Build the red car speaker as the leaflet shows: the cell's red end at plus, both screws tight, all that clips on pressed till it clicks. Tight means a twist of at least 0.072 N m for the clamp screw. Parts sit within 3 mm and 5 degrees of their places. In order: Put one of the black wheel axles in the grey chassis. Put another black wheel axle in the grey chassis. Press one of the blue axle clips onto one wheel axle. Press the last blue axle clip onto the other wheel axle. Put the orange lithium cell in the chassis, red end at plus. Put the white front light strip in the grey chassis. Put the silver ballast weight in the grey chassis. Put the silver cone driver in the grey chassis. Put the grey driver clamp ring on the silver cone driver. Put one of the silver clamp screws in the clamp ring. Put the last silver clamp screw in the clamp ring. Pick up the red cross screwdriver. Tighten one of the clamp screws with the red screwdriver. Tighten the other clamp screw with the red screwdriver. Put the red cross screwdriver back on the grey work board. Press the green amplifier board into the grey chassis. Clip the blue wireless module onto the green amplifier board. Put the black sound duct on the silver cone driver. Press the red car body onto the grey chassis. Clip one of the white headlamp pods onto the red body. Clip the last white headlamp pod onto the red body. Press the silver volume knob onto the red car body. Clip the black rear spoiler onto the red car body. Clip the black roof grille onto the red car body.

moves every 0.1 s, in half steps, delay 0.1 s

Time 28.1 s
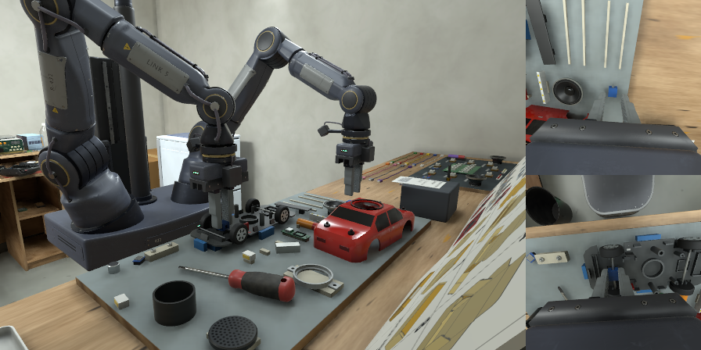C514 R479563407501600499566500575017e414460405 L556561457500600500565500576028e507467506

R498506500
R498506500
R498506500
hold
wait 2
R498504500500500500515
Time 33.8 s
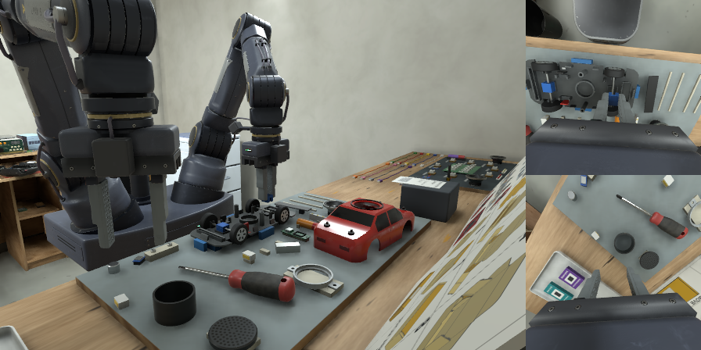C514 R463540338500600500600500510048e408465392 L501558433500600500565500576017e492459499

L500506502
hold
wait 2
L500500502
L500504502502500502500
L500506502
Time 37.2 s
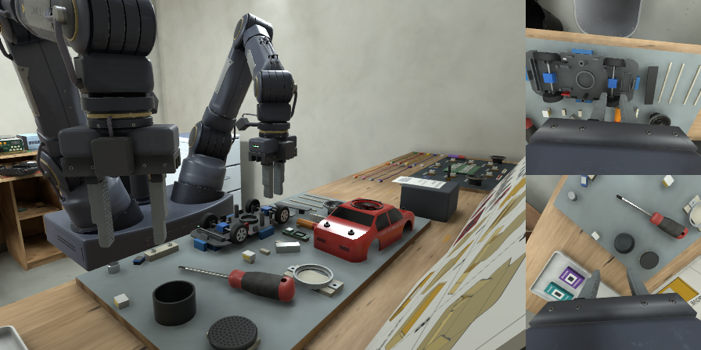C514 R463540338500600500600500510048e408465392 L507553429500600500566500575023e493460498

L580516460498498498500
L553534476
L528540489
L510538496
L500522500
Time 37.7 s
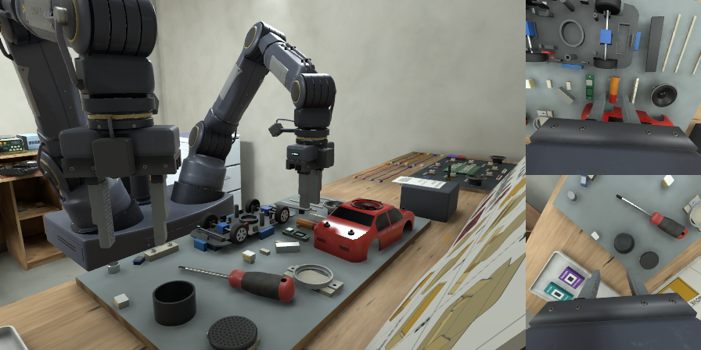C514 R463541338500600500600500510048e407465392 L524558419500600500565500576028e501467487

L498508502
L498500502500500500500
hold
hold
L500498502
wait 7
L498518504
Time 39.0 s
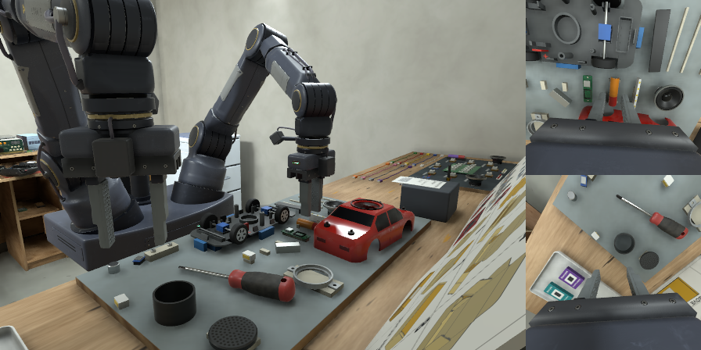C514 R463541338500600500600500510048e407465392 L525561419500600500565500576028e501468486

L498536504
L500536504
L500524502
L500512502
hold
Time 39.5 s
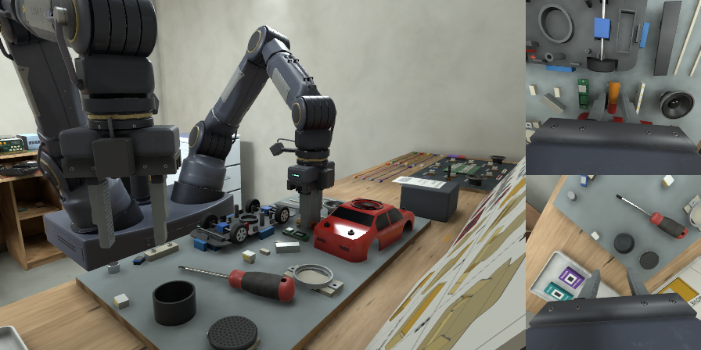C514 R463541338500600500600500510048e407465392 L525568420500600500565500576028e503470484

hold
L500498502500502500472
hold
hold
hold
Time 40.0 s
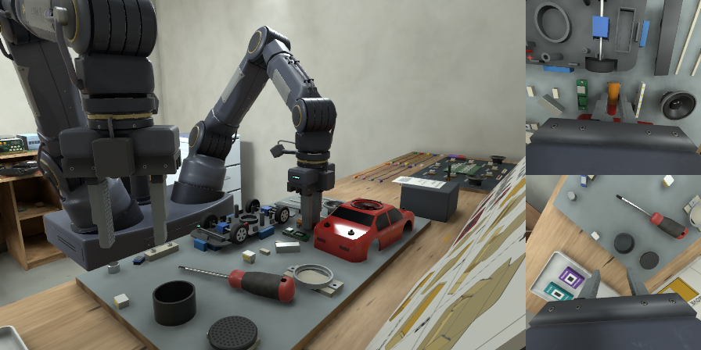C514 R463541338500600500600500510048e407465392 L525568419500600500566500575017e503470484

hold
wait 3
L498476504
L496450502
L490428498
L480420497
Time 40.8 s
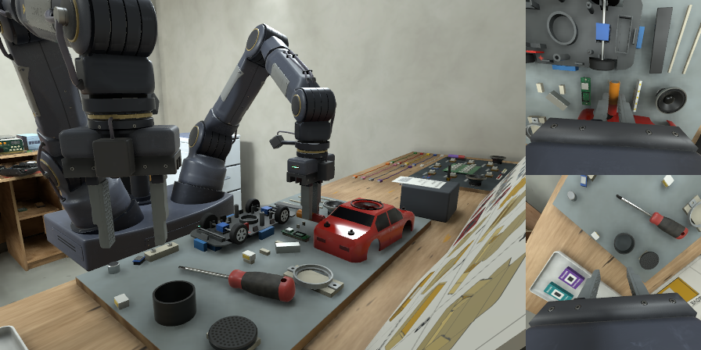C514 R463541338500600500600500510048e407465392 L524562420500600500566500575016e502468486

L452436492
L421458488
L395482483
L383492479
L387498479
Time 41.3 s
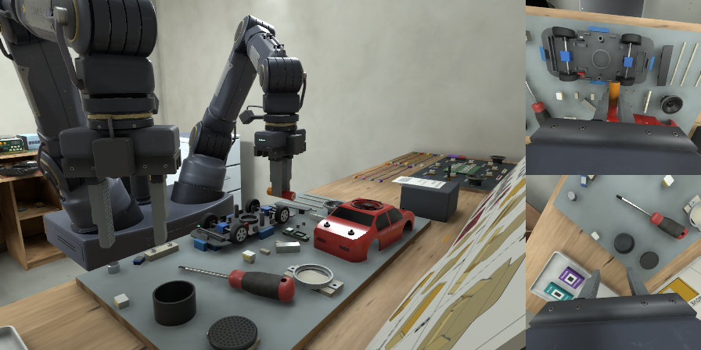C514 R463541338500600500600500510048e407465392 L505550416500600500566500575016e494463489

L397502483
L421520488
L452538494
L478542499
L494534502
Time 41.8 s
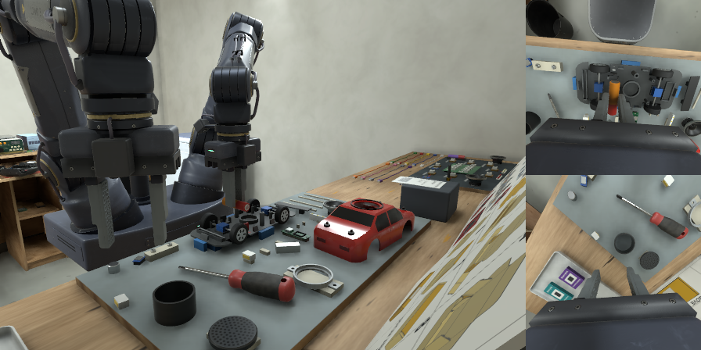C514 R463541338500600500600500510048e408465392 L485555413500600500566500575016e486461484

L500520502
L500506504
hold
hold
hold
L500502502
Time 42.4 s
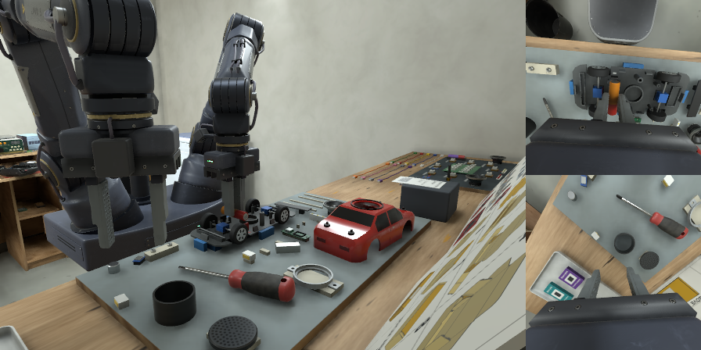C514 R463541338500600500600500510048e408465392 L484559413500600500566500575016e487462482

L498506502
L498508504
L498510504
L498512502
L500512502
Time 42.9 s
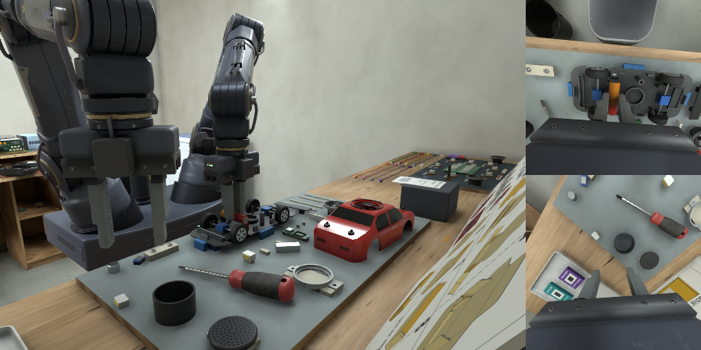C514 R463541338500600500600500510048e408465392 L484561413500600500566500575016e487463481

L500510502
L500512502
hold
hold
hold
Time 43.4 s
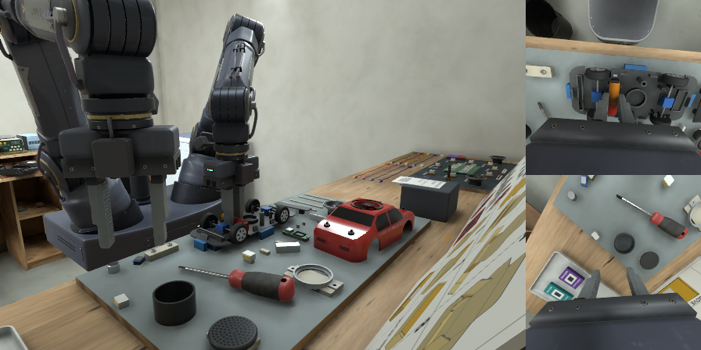C514 R463541338500600500600500510048e408465392 L484563413500600500566500575016e487463480

L500506504
hold
L500506504
hold
hold
L500502502
L500504502500500500514
L500504502500500500505
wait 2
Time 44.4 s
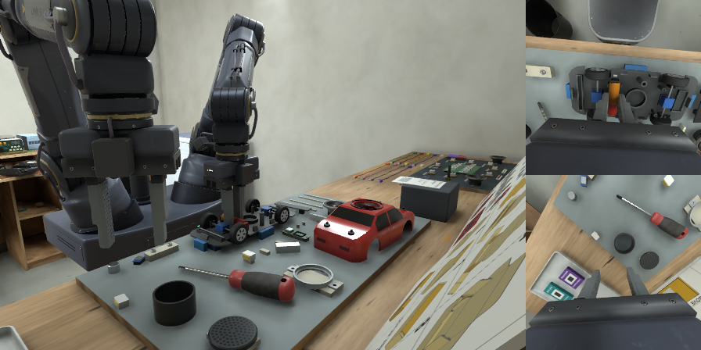C514 R463541338500600500600500510048e408465392 L484563413500600500566500575023e487463480

hold
hold
L500494502
L502474504
L506452506
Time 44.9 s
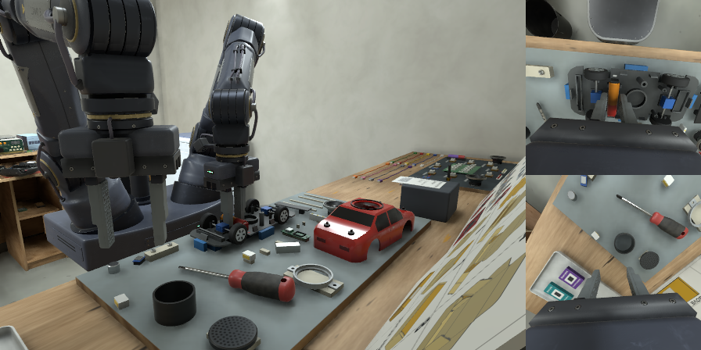C514 R463541338500600500600500510048e408465392 L484564413500600500566500575021e487463480

L529444513
L555450521500500500494
L584470532
L604486539
L614498541
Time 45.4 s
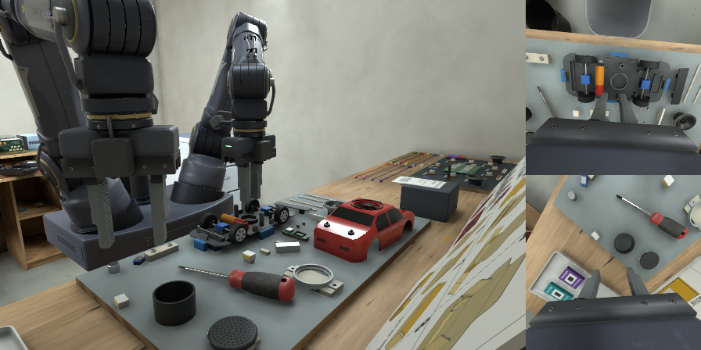C514 R463541338500600500600500510048e408465392 L496552417500600500566500575020e490461488

L620500542
L612500541
L604502541
L577520528
L551538516500498498500
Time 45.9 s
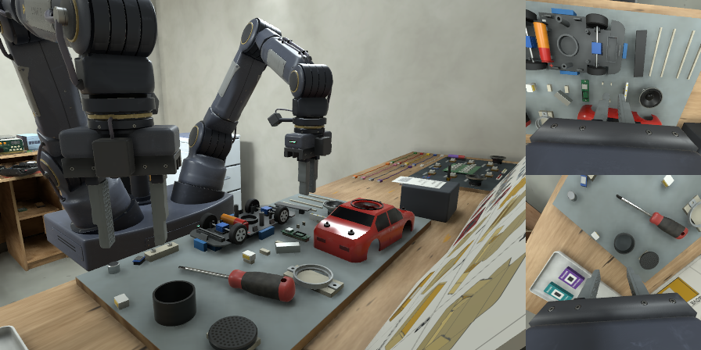C514 R463541338500600500600500510048e407465392 L526552427499600500566500575015e499464494

L526544507
L508536504
L498522502
hold
hold
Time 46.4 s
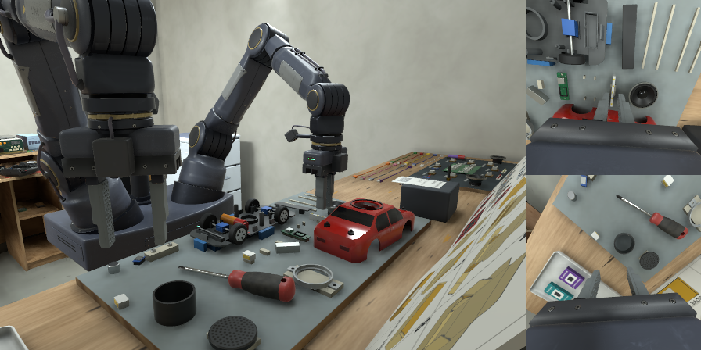C514 R463541338500600500600500510048e407465392 L533561429500600500566500576015e503467492

L498500502
hold
hold
hold
L498514500
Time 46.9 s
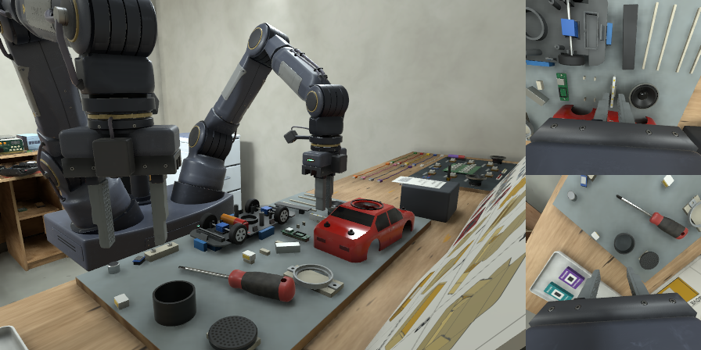C514 R463541338500600500600500510048e407465392 L533562429500600500566500576015e503467492

L496530500
L496530502
L498520502
L500510502
L500504502
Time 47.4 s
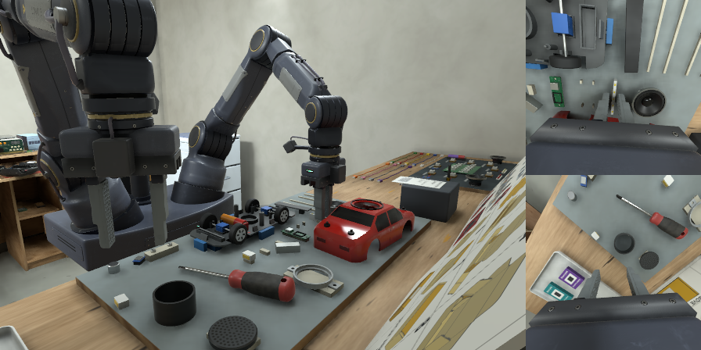C514 R463541338500600500600500510048e407465392 L533568429500600500566500576015e504468490

hold
L498500502500502500485
hold
hold
hold
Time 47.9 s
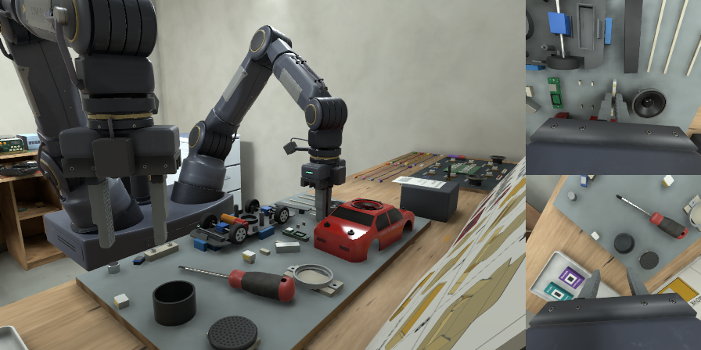C514 R463541338500600500600500510048e407465392 L533568429500600500566500575004e504469490

hold
hold
L500476502
L498450500
L492428496
L484424493
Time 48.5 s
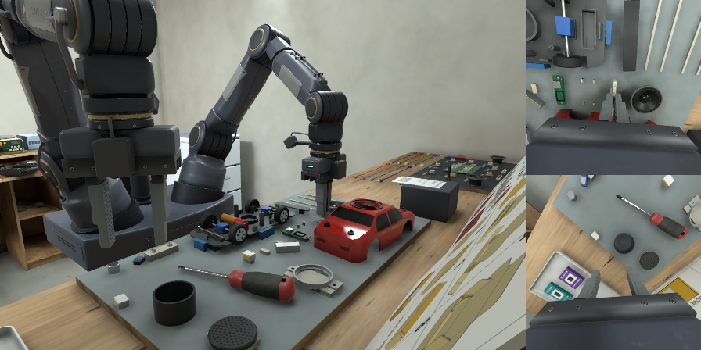C514 R463541338500600500600500510048e407465392 L533563429500600500566500575004e503467492

L459440482
L433464469
L408482458
L396494453
L394500451
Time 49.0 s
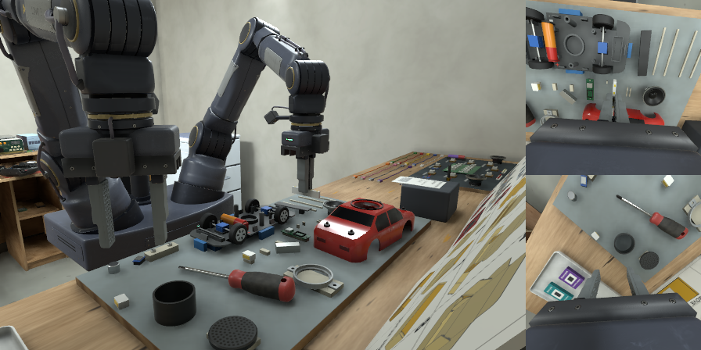C514 R463541338500600500600500510048e407465392 L519550422500600500566500575004e496463492

L396500453
L392500451
L392502453
L396502453
L406506456
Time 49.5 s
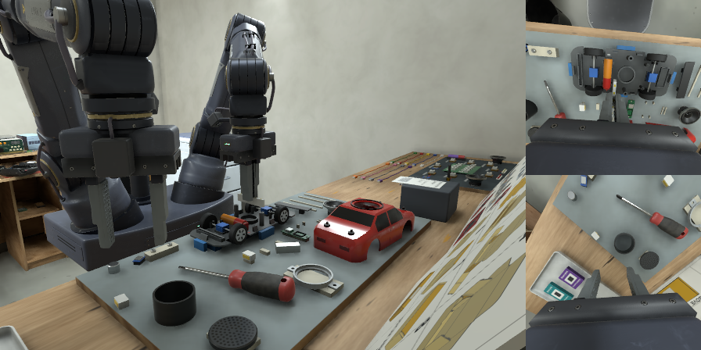C514 R463541338500600500600500510048e408465392 L490551409501600500566499575004e487462482

L430526467
L457546480
L482548493
L494538500
L498520502
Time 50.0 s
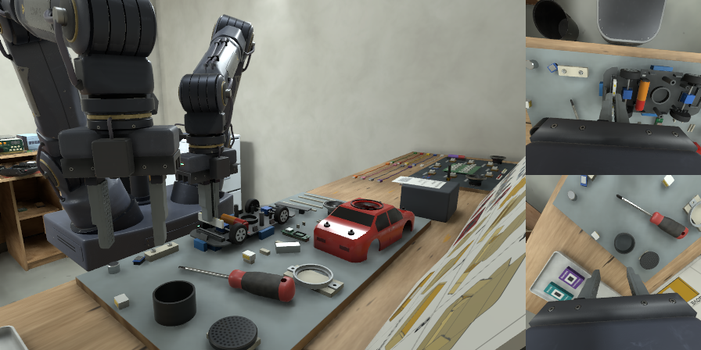C514 R463541338500600500600500510048e408465392 L474559401500600500566499575004e481465472

hold
hold
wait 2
L500502502
L500504502
L500506502
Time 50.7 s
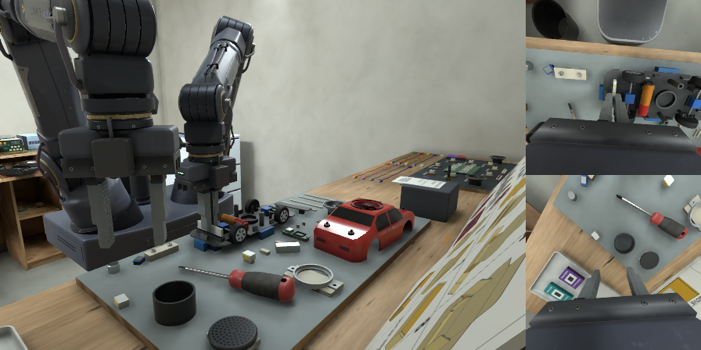C514 R463541338500600500600500510048e408465392 L473562401500600500566500575004e481466470

L500506502
L500508502e508506496
L500508502
L500506502
hold
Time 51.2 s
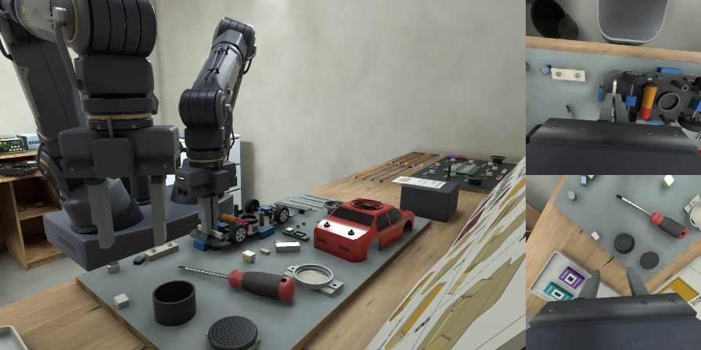C514 R463541338500600500600500510048e408465392 L473564401500600500566500575004e482467469

L500498502
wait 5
L500500502500500498514
L500500502500500498506
hold
hold
L496490498
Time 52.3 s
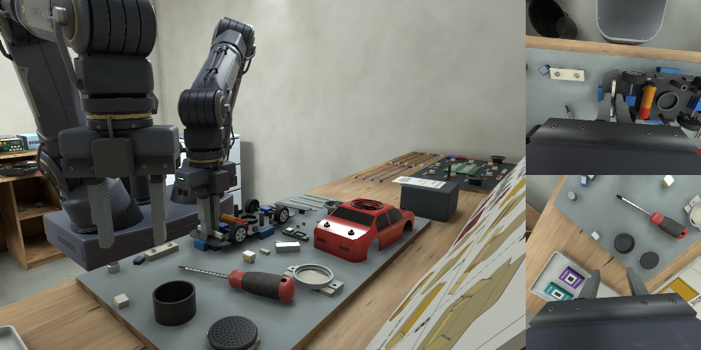C514 R463540338500600500600500510048e408465392 L474564402501600501566498575013e481467469

L500470502
R504498510 L508450510
R519502527 L531442525
R538506546 L556446541500500500540
R557512565 L577464559500500502540
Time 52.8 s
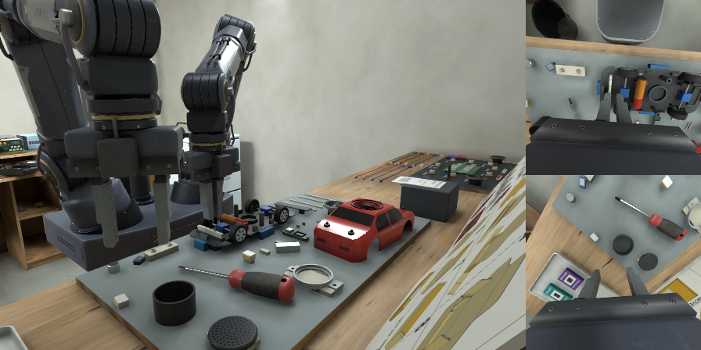C514 R464541340500600500600499510048e408465392 L477555403501600500566499575009e482464475

R568518581 L589478568500500502540
R574518593 L596482574500500500540
R574518595 L598482576500500500540
R574518591 L597482572500500500538
R574520589 L597484570
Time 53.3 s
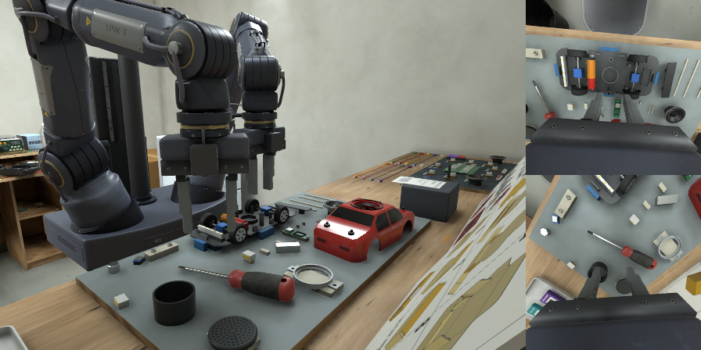C514 R483546361500600500600500510048e417465397 L501548420500600500566500575044e490460493

R576516591 L597486568
R572514589 L593486566
R572516589 L595486566
R564524581 L599486567
R545538558 L599486569
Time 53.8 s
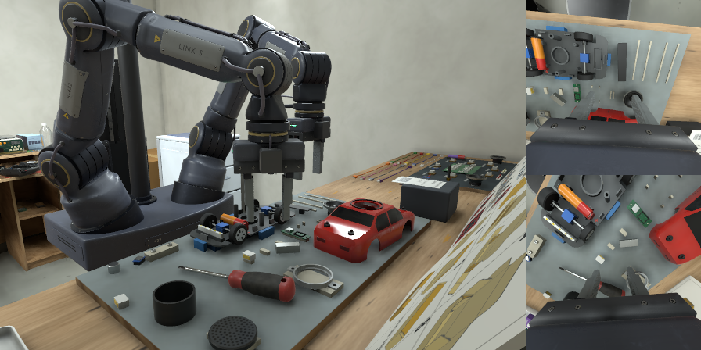C514 R504551385500600500600500510048e431468404 L527544438500600500566500575068e495459505

R526548533 L595486570
R509544514 L587486566
R500532504 L577486561
L556488543
R498502498 L537492528
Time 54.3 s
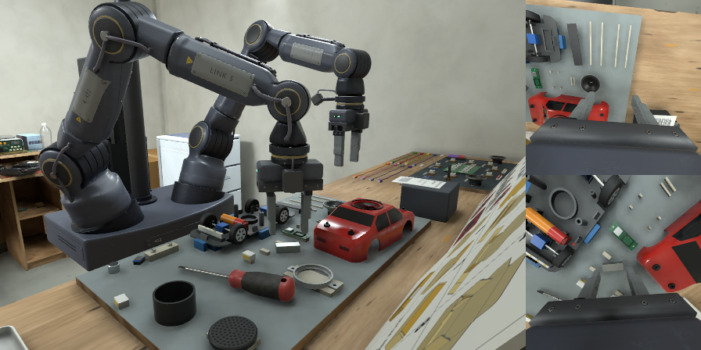C514 R511562393500600500600500510048e440472407 L553541455500600500566501575068e500462510

L517496513
hold
hold
L498498500500498500500
L498498500
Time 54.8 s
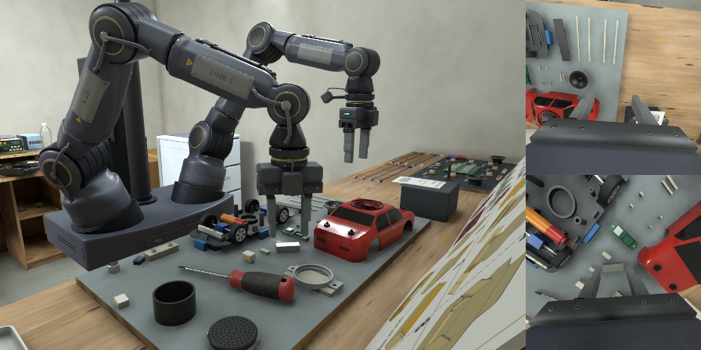C514 R511562393500600500600500510048e440472406 L558540459500600500566500575068e501463510

R496498498
hold
hold
hold
R498514500
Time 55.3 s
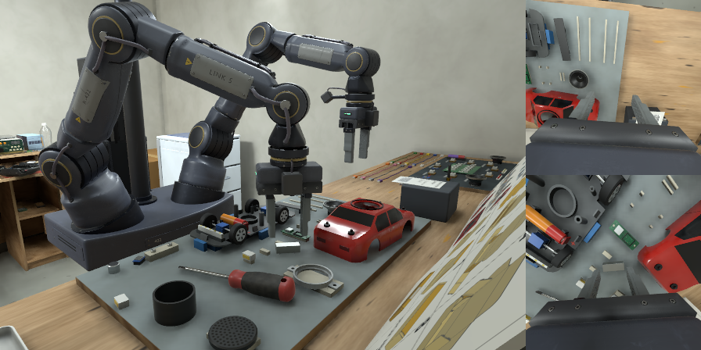C514 R511562393500600500600500510048e439472406 L558540459500600500566500575068e501463510

R496530502
R494530500
R496520500
hold
R498502500
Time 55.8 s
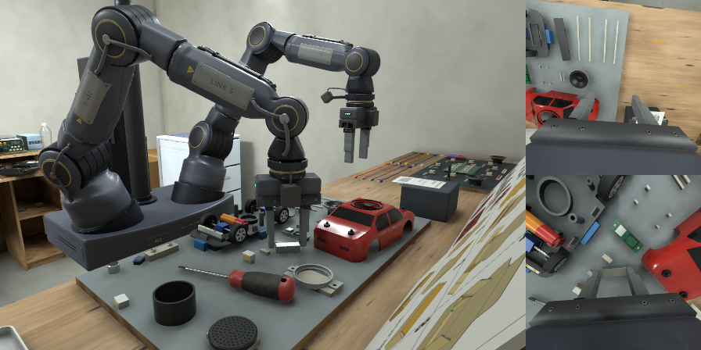C514 R510568393500600500600500510048e441474406 L558540459500600500566500575068e501463510

R498500500
R498500500500500500460
R498498500500500500460
R498498500500500500460
hold
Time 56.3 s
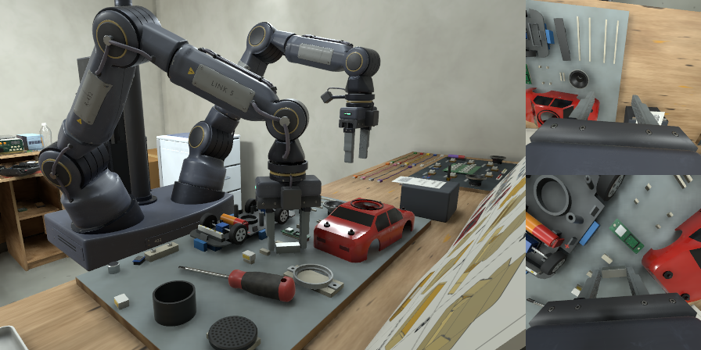C514 R510568393500600500600500510048e441474406 L558540459500600500566500575068e501463510

R498498500500500500460
R498498500500500500490
R498498500500500500490
R498498500500500500490
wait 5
R498476500
R498450502
R498428506
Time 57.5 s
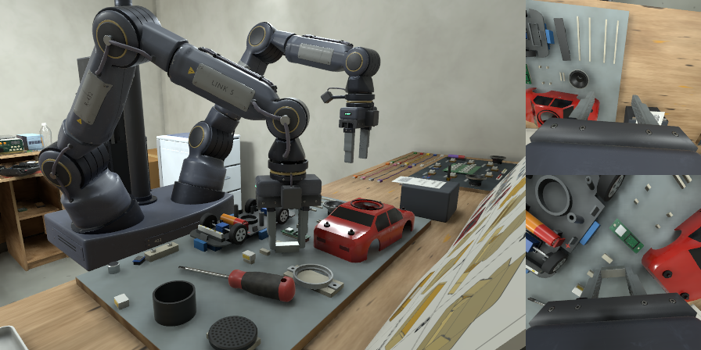C514 R510566393500600500600500510043e441473406 L558540459500600500566500575068e501463510

R497422514500502500500
R494436534500516500500
R491460558500534500500
R486480587500550500500
R485492605500558500500
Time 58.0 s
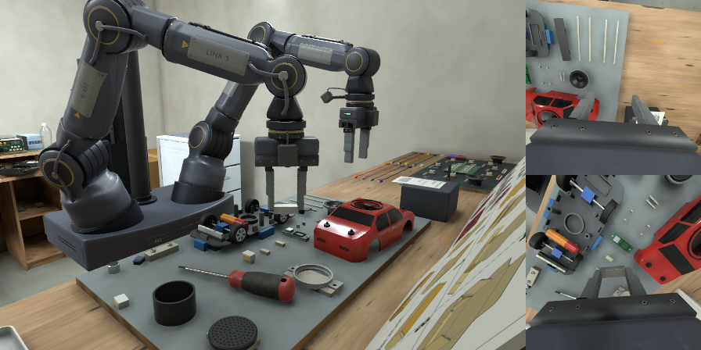C514 R510550400500600500600500497043e436467411 L558540459500600500566500575068e501463510

R485498615500560500500e494482552
R485498617502562500500
R487502599502560500500
R488510577502552500500
R491530554500532500500
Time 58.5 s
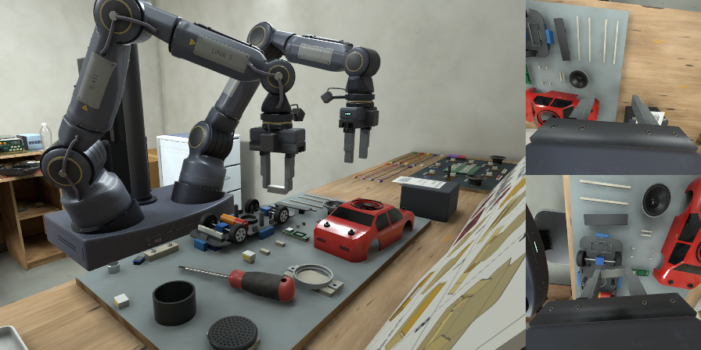C514 R507550429500600500584500445043e433462426 L558540459500600500566500575068e501463510

R496546536
R497548520
R496536506
R498518500
R498506498
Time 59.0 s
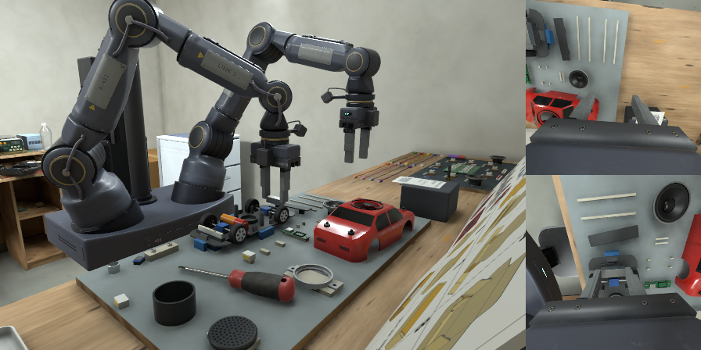C514 R506560437500600500575500434043e437463431 L558540459500600500566500575068e502463510

hold
hold
hold
R498500500
R496504500502502498500
R496508500
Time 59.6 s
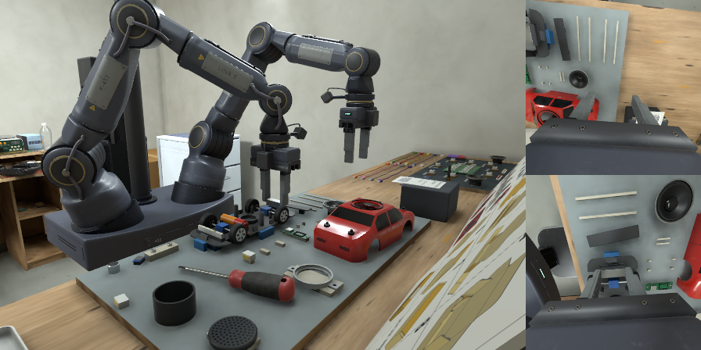C514 R506561437500600500575500434043e438464431 L558540459500600500566500575068e501463510

R496506500502500498500
R498506500
R498506500
R498504500
R498498500
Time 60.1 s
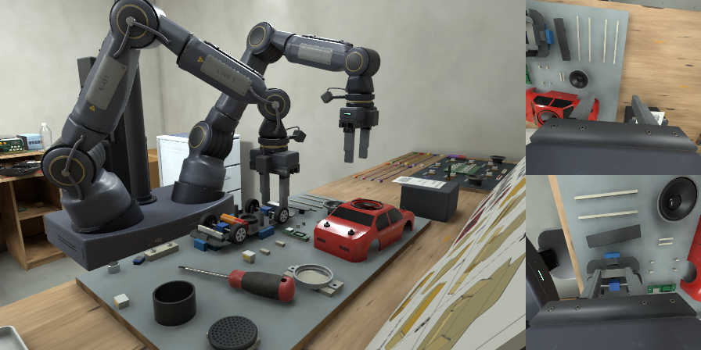C514 R506563437501600501575500434043e438464431 L558540459500600500566500575068e501463510

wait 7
R498500500
hold
hold
R498502500
hold
hold
R496500500
R494500498
hold
hold
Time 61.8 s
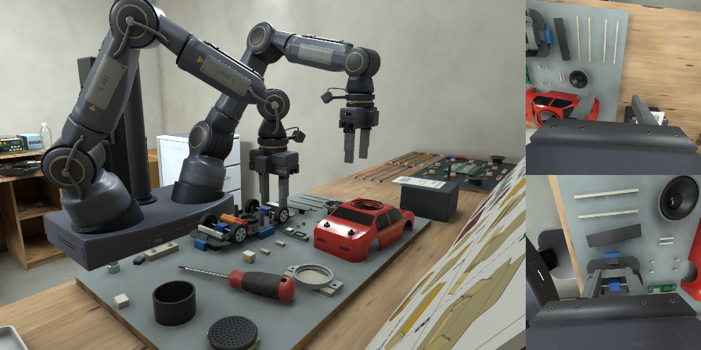C514 R506563437502600502575500434043e438464431 L558540459500600500566500575068e502463510

R498500498
R500502500
hold
R498500502
hold
R496502502
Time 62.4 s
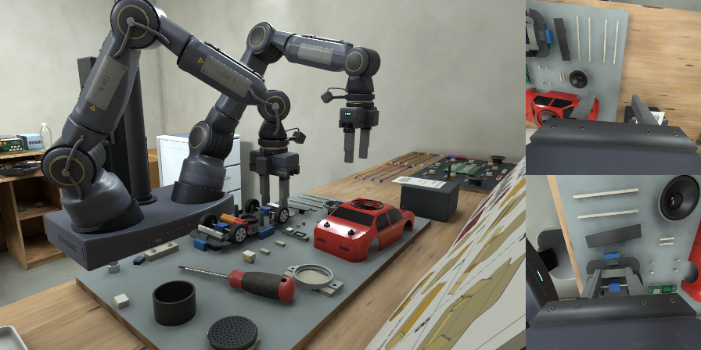C514 R506564437501600501575500434043e438464431 L558540459500600500566500575068e501463510

hold
R494502500
hold
R496500500
hold
R498500500
hold
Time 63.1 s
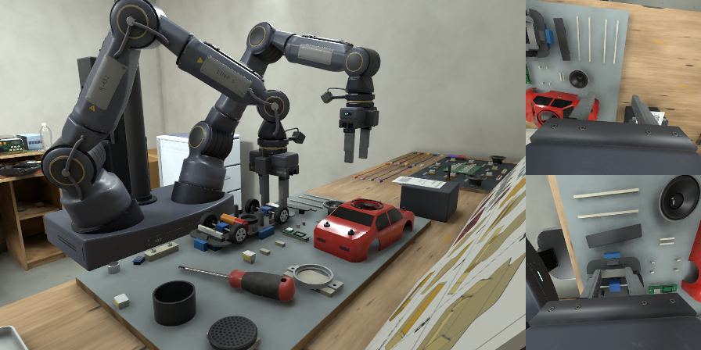C514 R506564437502600501575500434043e438464431 L558540459500600500566500575068e501463510

hold
R498500500500498500514
R498500500500498500505
hold
hold
hold
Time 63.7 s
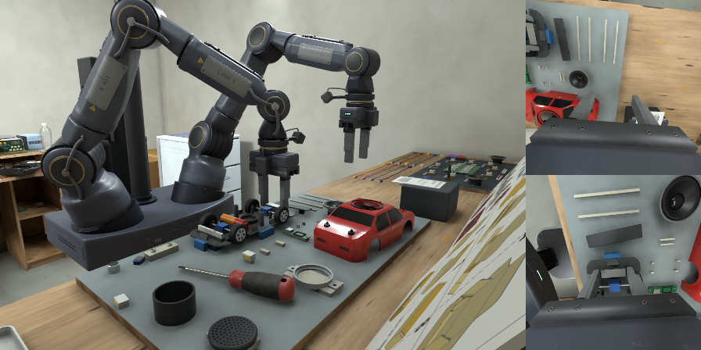C514 R506564437501600501576500434055e438464431 L558540459500600500566500575068e501463510

hold
hold
hold
R498488498
R496464496
R497446484
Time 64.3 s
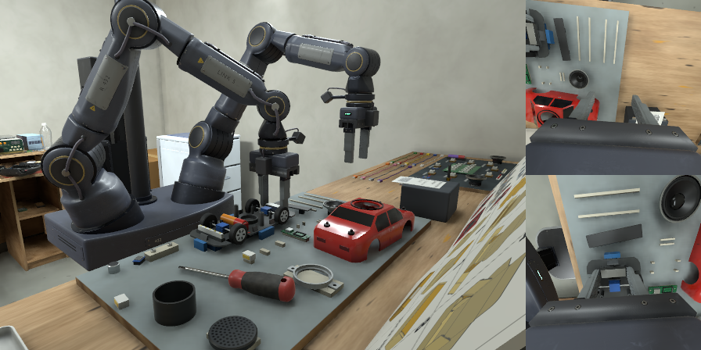C514 R506563437501600501576500434048e438464431 L558540459500600500566500575068e501463510

R498446462500498500500
R497462432500488500523 L490502490
R492484404500472500500 L477510473
R489500388500462500500 L458518452
R488504378498462500500 L437528433
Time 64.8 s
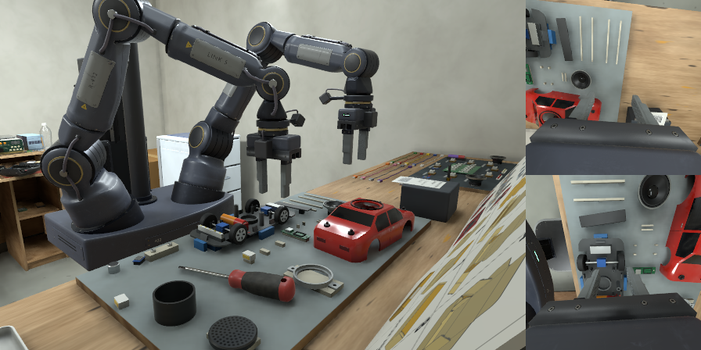C514 R505553424501600502582500442048e432462424 L556541457500600500566500575068e501463509

R488502374498464500500 L433540429
R488502372498466500500 L445554442
R490502374498466500500 L468556463
R490504370498464500500 L483550483
R490504374500466500500 L494532496
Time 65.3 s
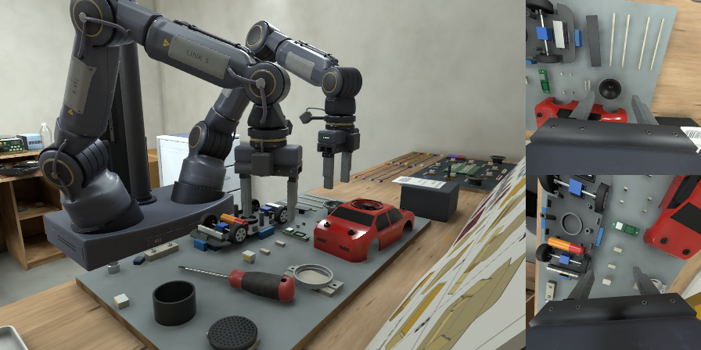C514 R502554390501600501596499473071e431466408 L542553441500600500566500575068e502464501

R490502370498466500500 L498514502
R490500374498466500500 L500502500
R491500384498468500500
R491500400498472500500
R492500422498478500500
